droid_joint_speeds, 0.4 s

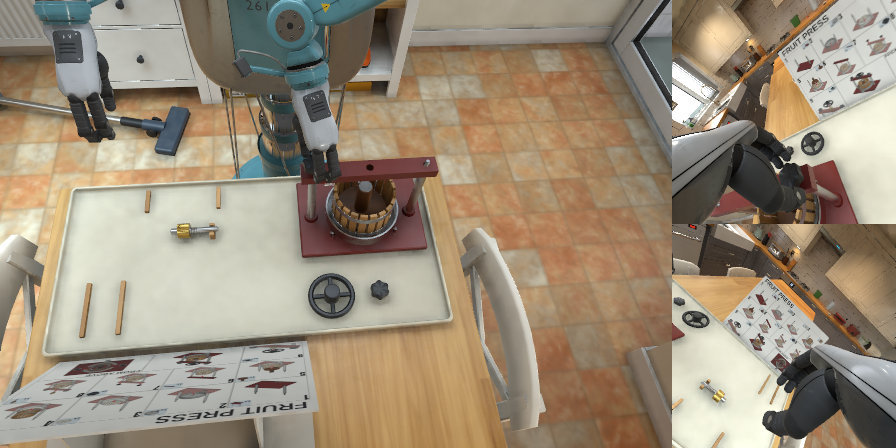R joints 103 69 -76 131 75 -88 61, 423 -269 289, 0 0 -100, 100 0 0, 39, tips 15 20 124, 22 74 126, 4 73 125. L joints 126 9 -118 108 80 -77 121, 463 38 207, 0 -1 -100, -93 -38 1, 40, tips 15 -19 125, 21 -74 125, 4 -74 126. Torso joints 377. Base. Camera 932 -12 860, -47 10 -88, 10 99 6

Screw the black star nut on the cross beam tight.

[0.00, -0.01, 0.00, -0.01, -0.01, 0.00, 0.00, 0.59, 0.000, 0.000, 0.000, 0.000, 0.000, 0.000, 0.000, 0.000, 0.000, -0.50, -0.44, 0.32, -1.15, 0.66, -1.18, 1.28, 0.59, 0.000, 0.000, 0.000, 0.000, 0.000, 0.000, 0.000, 0.000, 0.000, 0.001, 0.000, 0.000, 0.000]
